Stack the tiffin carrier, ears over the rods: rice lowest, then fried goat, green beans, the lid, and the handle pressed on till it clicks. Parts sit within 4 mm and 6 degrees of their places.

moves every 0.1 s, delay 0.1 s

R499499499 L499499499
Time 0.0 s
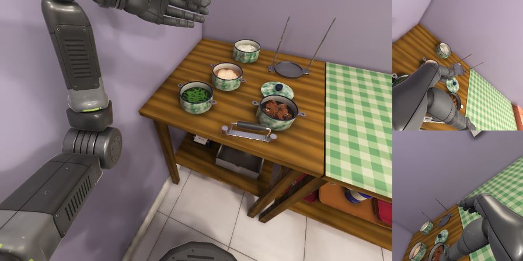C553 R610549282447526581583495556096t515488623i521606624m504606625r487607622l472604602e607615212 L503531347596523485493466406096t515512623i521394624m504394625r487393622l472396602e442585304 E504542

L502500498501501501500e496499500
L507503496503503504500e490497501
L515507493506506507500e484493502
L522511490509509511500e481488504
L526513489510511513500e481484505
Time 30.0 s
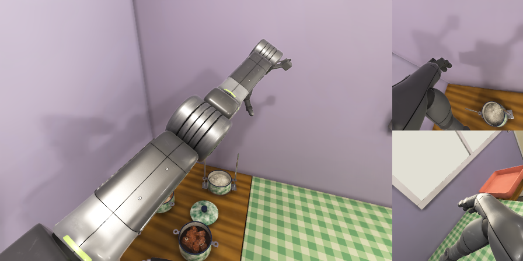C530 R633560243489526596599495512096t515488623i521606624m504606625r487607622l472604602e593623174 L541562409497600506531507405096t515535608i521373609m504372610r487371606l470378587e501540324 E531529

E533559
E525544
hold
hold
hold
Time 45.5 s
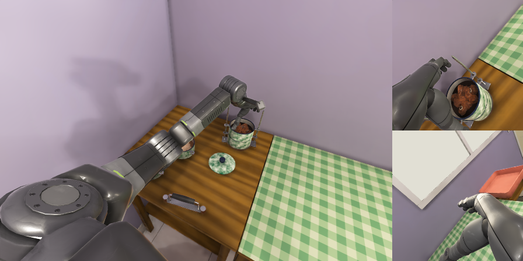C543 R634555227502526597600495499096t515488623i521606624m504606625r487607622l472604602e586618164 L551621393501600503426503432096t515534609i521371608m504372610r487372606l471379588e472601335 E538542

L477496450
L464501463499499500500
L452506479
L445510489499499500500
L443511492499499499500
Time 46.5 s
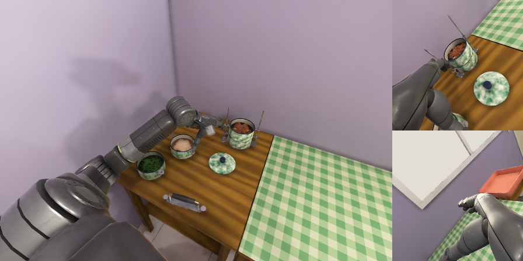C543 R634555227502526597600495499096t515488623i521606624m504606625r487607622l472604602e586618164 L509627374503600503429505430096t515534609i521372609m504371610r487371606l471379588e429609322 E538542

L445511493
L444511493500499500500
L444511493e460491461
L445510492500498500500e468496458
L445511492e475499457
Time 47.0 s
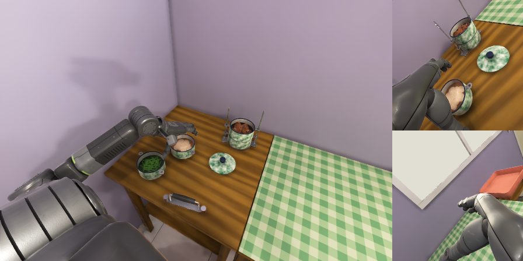C543 R634555227502526597600495499096t515488623i521606624m504606625r487607622l472604602e587618164 L479632370504600504430506429096t515534609i521372609m504371610r487371606l471379588e402604302 E538542

L446513493
L447516494500499501500
L454520495500498500500
L464522496
L477520497
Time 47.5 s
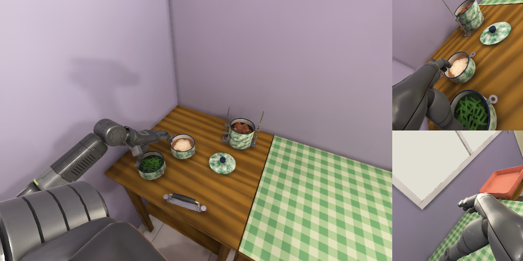C543 R634555228502526597600495499096t515488623i521606624m504606625r487607622l472604602e587618164 L457639367505600504432507427096t515534609i521372609m504371610r487371606l471379588e396604286 E538542

L487514498
L495507500
hold
hold
hold
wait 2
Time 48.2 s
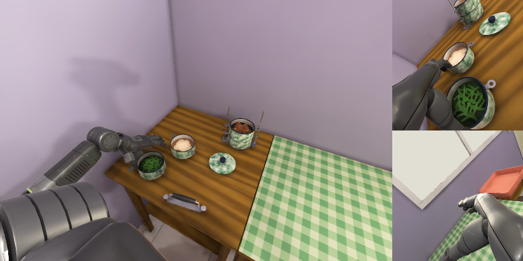C543 R634555228502526597600495499096t515488623i521606624m504606625r487607622l472604602e587618164 L451644366505600504432506427096t515534609i521372609m504371610r487371606l471379588e395605280 E538542

L502500501
hold
L502500502
hold
L501500501
hold
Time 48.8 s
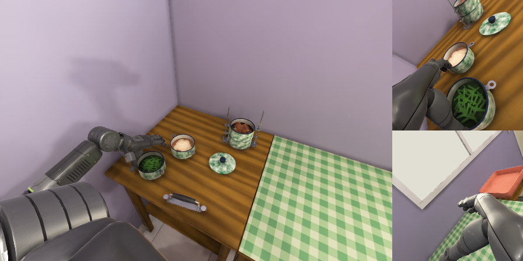C543 R634555228502526597600495499096t515488623i521606624m504606625r487607622l472604602e587618164 L452644366505600504432506427096t515534609i521372609m504371610r487371606l471379588e395605281 E538542

L501501500
L501504500
L501510500500499501500
L500516501
L500520501
L500520501
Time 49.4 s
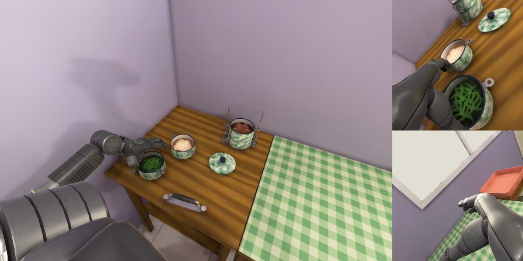C543 R634555228502526597600495499096t515488623i521606624m504606625r487607622l472604602e587618164 L452650366504600504433506426096t515534609i521372609m504371610r487371606l471379588e396606280 E538542

L501519500
L501514500
L501509500
L500504501
hold
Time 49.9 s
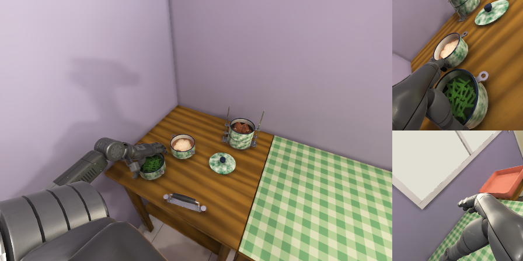C543 R634555228502526597600495499096t515488623i521606624m504606625r487607622l472604602e587618164 L452656366504600504433506426096t515534609i521372609m504371610r487371606l471379588e398608279 E538542

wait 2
Lt500494505i500506505m500506505r500505504l501506506
hold
Li500506505m500506504r500505504l501506505
Lt500497502i500506505m500506504r500504504l500505504
Lt500503497i500506504m500505504r500504504l500505504
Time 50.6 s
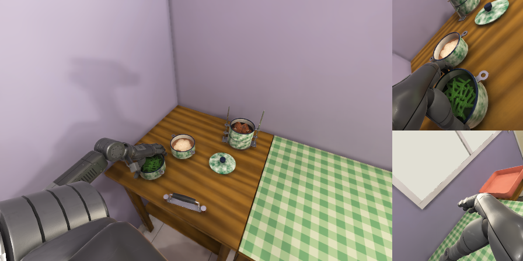C543 R634555228502526597600495499096t515488623i521606624m504606625r487607622l472604602e587618164 L452656366504600504433506426096t515530613i521378614m504377615r487376610l472386595e398608279 E538542

Li500507505m500505504r500505504l499507505
Lt500504497i500508505m500505504r500506504l500508505
Li500502501m500506504r500506504
Lm500506504r500506504l500504502
Lm500506503r500506503l499500500
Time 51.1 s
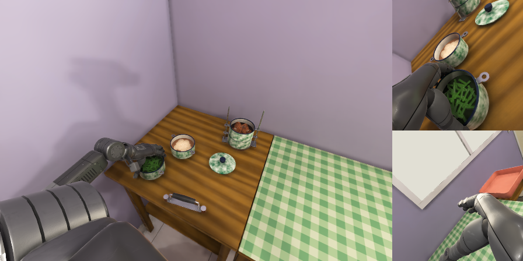C543 R634555228502526597600495499096t515488623i521606624m504606625r487607622l472604602e587618164 L452656366504600505432506426096t515533610i521385619m504386621r488384617l473399604e397608279 E538542

Lm500506503r500506503
Lm500506503r500506503
Lt500493505i500505502m500503500l500495497
Lt500484509i500510504m500505500
Lt501475512i499515505m500508500
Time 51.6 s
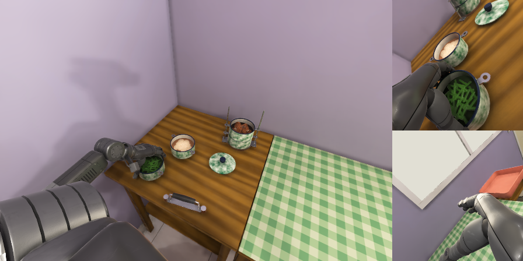C543 R634555228502526597600495499096t515488623i521606624m504606625r487607622l472604602e587618164 L452656366504600505432506426096t515533610i521385619m504390625r488392621l472400605e398608279 E538542

Lt501479509m500509501r500505501
L501498500t501482505i499517505m500516502r500504501l499501500
L501494500t499482504i500519506m501518502r500503501l499503501
L501486501t497484504m501519502r500505501l499502501
L501473502t495485503i499520506r501506502l500498499
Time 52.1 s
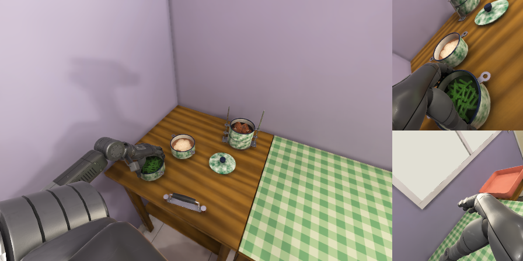C543 R634555228502526597600495499096t515488623i521606624m504606625r487607622l472604602e587618164 L452656366504600504432505426096t518516620i521390621m503391624r487393621l473401605e397608279 E538542

L501463502
L502457500t494485503m502518502r501506501
L502463500t494486503i499519505r501504501l499498499
L502471501
L501484500t494487503r501505501
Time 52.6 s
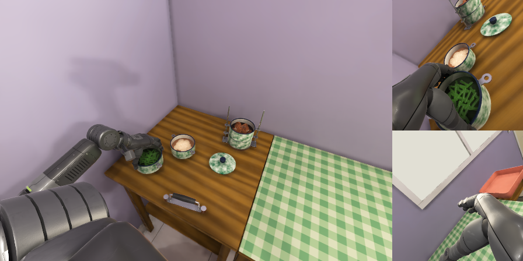C543 R634555228502526597600495499096t515488623i521606624m504606625r487607622l472604602e587618164 L452639366504600504433506426096t516518620i522391623m503392625r488395622l473401605e394603282 E538542

hold
hold
hold
L506496502500499500500
L514493503500498500500
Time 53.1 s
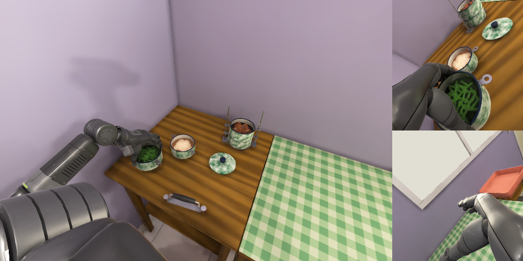C543 R634555228502526597600495499096t515488623i521606624m504606625r487607622l472604602e587618164 L452637366504600504433506426096t515519620i522392623m504393625r488395622l472401605e394603282 E538542

L527489505500496500500i498518504r500506502
L539487506500495500500
L550484507500493500500
L555483508500492500500t496487502i498518504m502519501
L557481509500491499500e526505545
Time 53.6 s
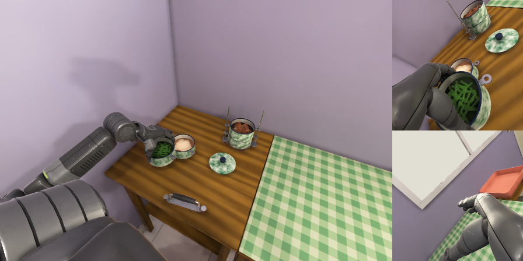C543 R634555228502526597600495499096t515488623i521606624m504606625r487607622l472604602e587618164 L471632369503600504440505420096t515519620i522392623m504393625r487395622l472401605e399603297 E538542

L557481509501491499500e533507545
L557481509500492499500e541509544
L558481509500492499500
L558481510500491499500
L558481509501491499500t496487503i498518504r501507502
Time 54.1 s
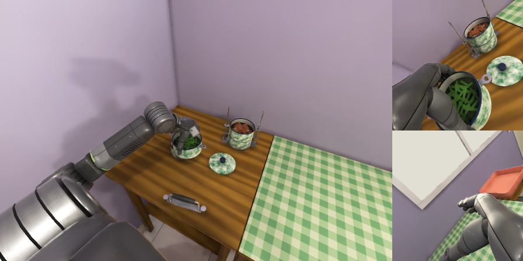C543 R634555227502526597600495499096t515488623i521606624m504606625r487607622l472604602e586618164 L495625373504600504451506413096t516519619i522393623m504393625r487395622l472401605e414607313 E538542

L558480509501492499500
L558480509500492499500
L557480509500492500500
L557480509500492500500
L556481510501492499500
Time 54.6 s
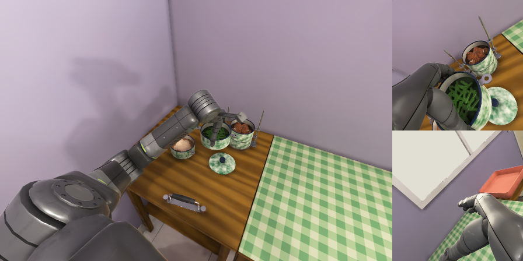C543 R634555227502526597600495499096t515488623i521606624m504606625r487607622l472604602e586618164 L525616377503600505466506406096t516519619i522393623m504394625r488396623l472401605e451609329 E538542

L555482512501492499500
L551484519501492499500
L547486529500494499500
L537491541500496499500
L526495549500498500500
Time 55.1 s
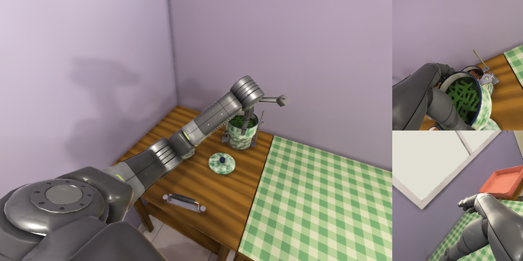C543 R634555227502526597600495499096t515488623i521606624m504606625r487607622l472604602e586618164 L548610387503600505476506403096t516519619i522393623m504394625r488396623l472401605e474603333 E538542

L515498551
L510499547i498517504m502518501r501505501
L505499535501500499500
L502498522
L500497510
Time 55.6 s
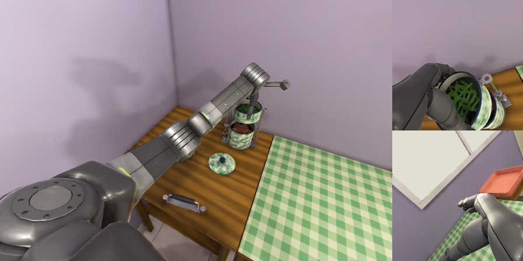C543 R634555227502526597600495499096t515488623i521606624m504606625r487607622l472604602e586618164 L555611407502600505478506403096t516519619i522393623m504394625r488396623l472401605e487590336 E538542

hold
hold
L498498500
hold
L498498500
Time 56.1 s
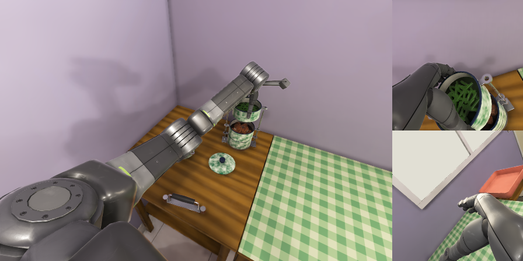C543 R634555227502526597600495499096t515488623i521606624m504606625r487607622l472604602e586618164 L556611409503600506478506403096t516519619i522393623m504394625r488396623l472401605e488588337 E538542

L498498501501500501500
L498499501
L498501500501500502500
L498504499501500502500
L498508499
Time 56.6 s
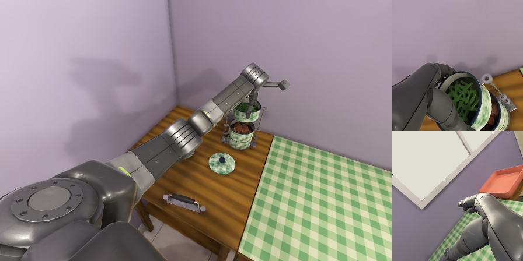C543 R634555227502526597600495499096t515488623i521606624m504606625r487607622l472604602e586618164 L555612409501600507478507403096t516519619i522393623m504394625r488396623l472401605e488588337 E538542

L498511500
L498513500
L499517500
L499522499
L499522499
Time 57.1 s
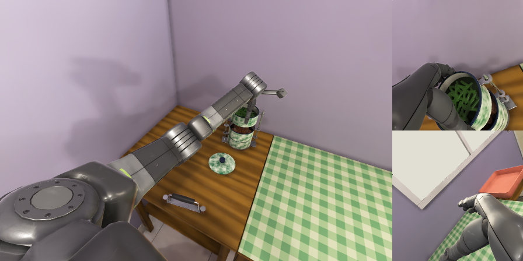C543 R634555227502526597600495499096t515488623i521606624m504606625r487607622l472604602e586618164 L555620409500600507478507403096t516519619i522393623m504394625r488396623l472401605e488591336 E538542

L499518499
L499512500
L499506500
L499502499
hold
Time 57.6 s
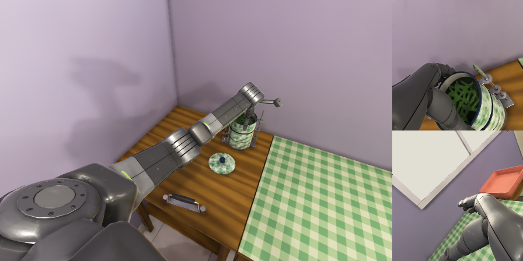C543 R634555227502526597600495499096t515488623i521606624m504606625r487607622l472604602e586618164 L555628410500600507478507403096t516519619i522393623m504394625r488396623l472401605e487594334 E538542

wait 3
L499498500
L499499500t499492503i499509503m501509502r500502500l500499500
Lt500499500i500500501m500500501r500500501
L499498500t500501499i500499499m500499499r500499500
L499497500t500502498i500500499m500499498r500499499l500499499
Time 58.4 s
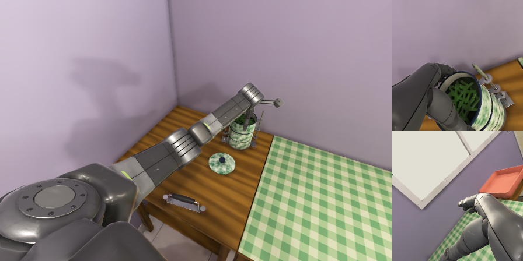C543 R634555227502526597600495499096t515488623i521606624m504606625r487607622l472604602e586618164 L555628410500600507478507403096t517521619i522389622m504392626r488394623l472400605e488595334 E538542

L498493500t499502499i500501499m500498498r500498498l500498499
L498489499t497502499i500498497m500497498r500496498
L498478500t501507496i499489492m500488492r500489493l500491494
L499464500t498511491i499484488m500487491r500481487l500484488e500486508
L498453500t499510491i499485489m500485489r500485489l498481484e501480510
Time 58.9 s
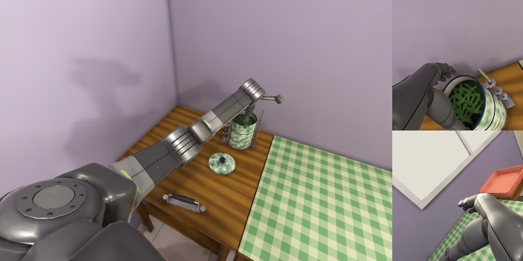C543 R634555227502526597600495499096t515488623i521606624m504606625r487607622l472604602e586618164 L555622409500600508478508403096t516527616i522386619m504385620r488388618l472395601e488593335 E538542

L498451500t499505495i500490493m500489492e503478509
L499457500t501503497r500494495e504480507
L499469500i500498498l499496495
L499482500
L499492500
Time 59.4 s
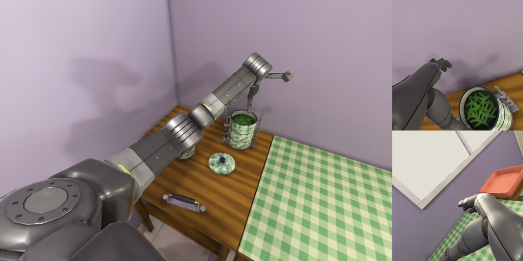C543 R634555227502526597600495499096t515488623i521606624m504606625r487607622l472604602e586618164 L555602410500600508478507403096t515534608i521373609m504371610r488372606l471379588e489584339 E538542

hold
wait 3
L498499500
L497499499
hold
hold
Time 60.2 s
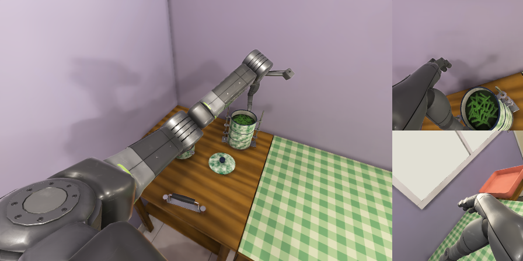C543 R634555227502526597600495499096t515488623i521606624m504606625r487607622l472604602e586618164 L555602409500600508478507403096t515534608i521372609m504371610r488371606l471379588e489584339 E538542

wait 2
Lt500498502i499502503m500506502r500501501
Lt501493506i497509508m500533506r499516506l500503503
Lt502486511i495516513m501569491r500562503l502535517
Lt499481512i495519512m502574468r502583474l506570504
Lt501484509i497515508m502551460r503568456l508576473
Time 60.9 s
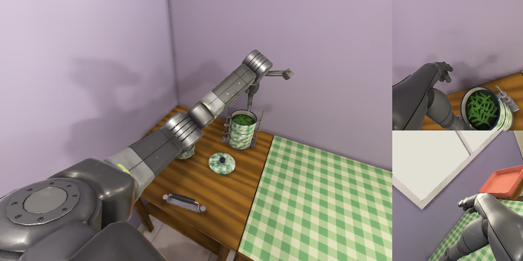C543 R634555227502526597600495499096t515488623i521606624m504606625r487607622l472604602e586618164 L555602409500600507478507403096t516522618i517386620m505436604r487429610l473414606e488584339 E538542

Ll506547455
Lt500496501r501506482l503515468
Lt499499500m500501496
Lr500500498l500500498
Lt499498501i500503501r500500496l500499496
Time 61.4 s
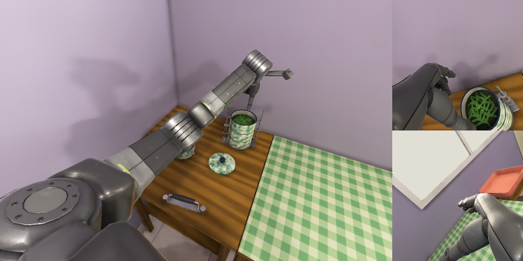C543 R634555227502526597600495499096t515488623i521606624m504606625r487607622l472604602e586618164 L555602409500600508478507403072t516512623i515394624m506456575r490460570l479462563e489584339 E538542

L497502499500500499500t500487502i500511502
L495506496500499497500t500482502i500516502
L490513491499499493500t500486501i500514501
L484519484498498490500t500490500i500511500
L477521476497497486500t500490499i500510499
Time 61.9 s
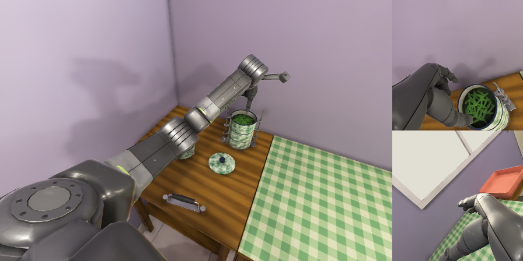C543 R634555227502526597600495499096t515488623i521606624m504606625r487607622l472604602e586618164 L553605407506600507479508403047t515496625i515411626m506456574r490460566l479461560e485588338 E538542

L471518469497497484500t500498500i500499500
L467514463497497482500t500490500i500507500m500500498r500500499l500500499
L465510460497497481500t500499500i500503500m500501500r501500500l500501500
L467513461496497481500t500497500i500503500r501500500
L471519467496497481500t500498499i500503499m500500501r500500501
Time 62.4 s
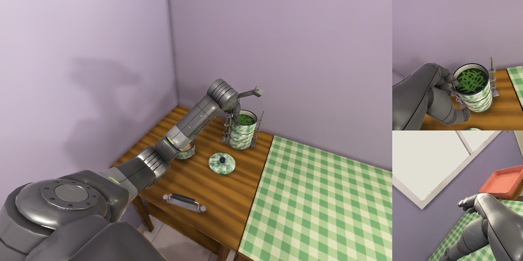C543 R634555227502526597600495499096t515488623i521606624m504606625r487607622l472604602e586618164 L540613390534594504487509401034t515487625i515420626m506456574r490460566l478461559e465609330 E538542

L476532474496496481500t501486498i501514498m500500498r499499498l501499498
L481542480497496481500t500499500i500501500m500499500r499500500l501500500
L485550485497496482500
L488554487497497482500i499493501m500500501l500500501
L489552489497497483500e477517456
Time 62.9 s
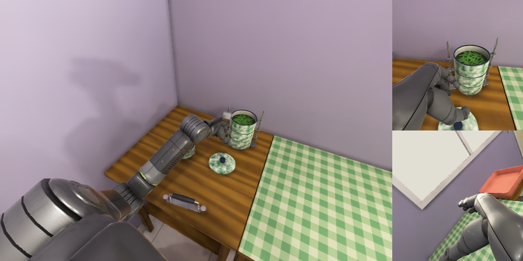C543 R634555227502526597600495499096t515488623i521606624m504606625r487607622l472604602e586618164 L531630379561579502495506400030t515484624i515422625m506456574r490460566l479461559e446625309 E538542

L490547490497497484500
L492535493498497488500
L495524496499498492500
L498513498499499496500
L499506500500500498500
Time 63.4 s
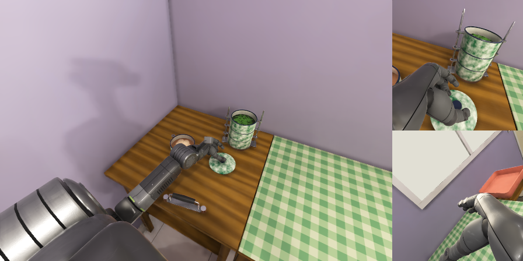C543 R634555227502526597600495499096t515488623i521606624m504606625r487607622l472604602e586618164 L528648375576565502500503400032t515485625i515421626m506456574r490460566l479461559e438631292 E538542

hold
L500500501
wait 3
L501500501
L502500502
hold
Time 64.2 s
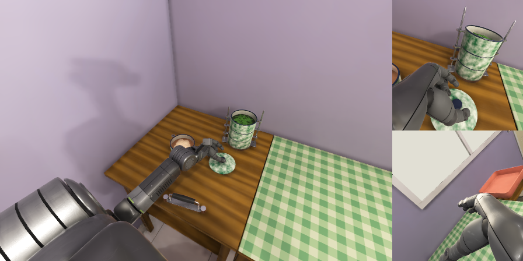C543 R634555227502526597600495499096t515488623i521606624m504606625r487607622l472604602e586618164 L528649375577564502500503400032t515485625i515421626m506456574r490460566l479461559e438631292 E538542

hold
hold
L500505500
L500510500499500500500
L500517500
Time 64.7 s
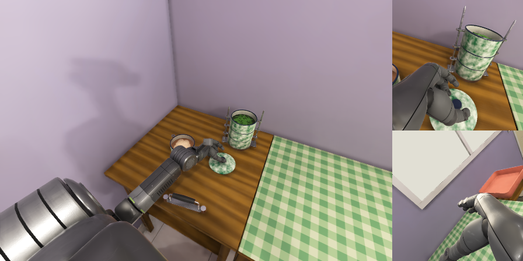C543 R634555227502526597600495499096t515488623i521606624m504606625r487607622l472604602e586618164 L528650375577564502500503400032t515485625i515421626m506456574r490460566l479461559e438631292 E538542

L500520501
L500520501
L500515501
L500508500
hold
